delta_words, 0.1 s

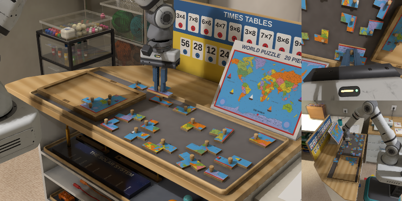R 26 560 1243, 0 100 0, -93 0 37, 10. Base. Camera 667, 0 44 90, 100 0 0

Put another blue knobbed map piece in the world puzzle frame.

R left 58 away 16 cw 1 close 4
